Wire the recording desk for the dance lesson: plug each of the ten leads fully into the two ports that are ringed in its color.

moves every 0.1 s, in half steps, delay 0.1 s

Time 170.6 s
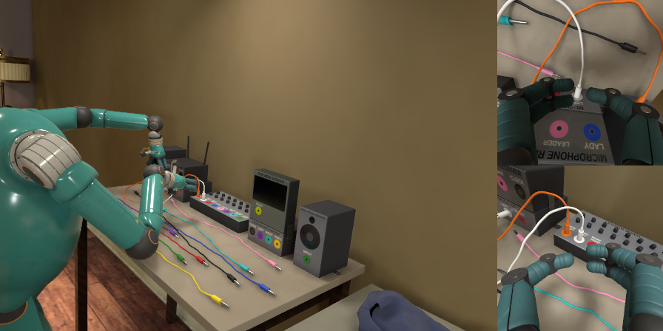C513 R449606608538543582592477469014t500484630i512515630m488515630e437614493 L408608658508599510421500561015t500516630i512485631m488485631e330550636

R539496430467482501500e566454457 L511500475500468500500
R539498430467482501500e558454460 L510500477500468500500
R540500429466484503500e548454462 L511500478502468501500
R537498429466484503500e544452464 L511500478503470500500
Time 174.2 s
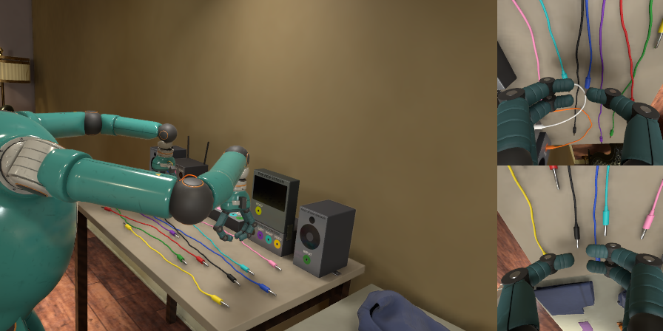C513 R500609498506599490583500556014t500484629i512515630m488515630e476560434 L424609605493599510419500441015t500516630i512485631m488485631e353550607

hold
hold
hold
hold
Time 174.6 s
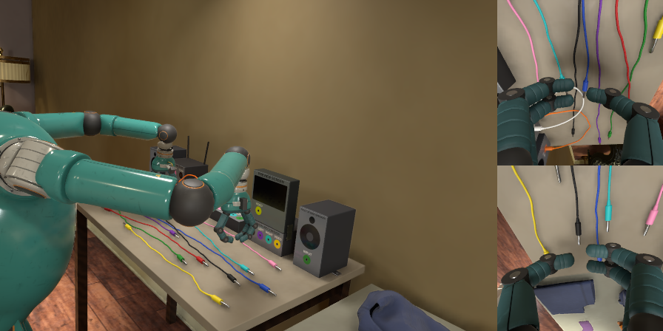C513 R500609497506599490583500556014t500484629i512515630m488515630e477560431 L424609604493599510419500441015t500516630i512485631m488485631e353550604

hold
hold
hold
R500508500 L503508503
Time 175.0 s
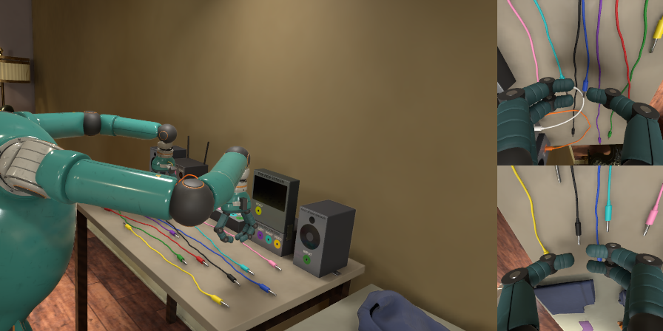C513 R500609497507599490583500556014t500484629i512515630m488515630e477560431 L424609604493599510419500441015t500516630i512485631m488485631e353550604

R500520497 L506520502
R501540496 L512538505
R501554496 L516552509500502500500
R501562496500502500500 L519558509
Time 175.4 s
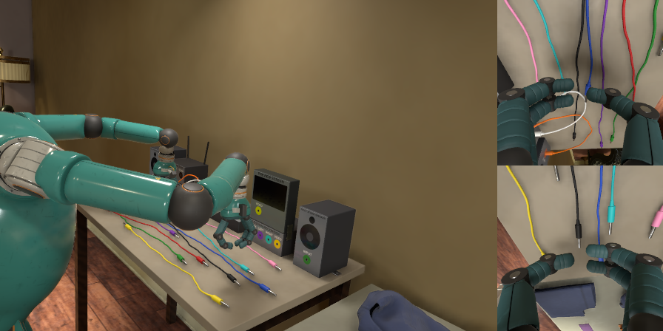C513 R500615497506599490583500556014t500484629i512515630m488515630e477562430 L426615605493599510419500441015t500516630i512485631m488485631e355553604

R501560496 L519556509500502500500
R501544496 L516542506
R500528497 L509528505
L503512503
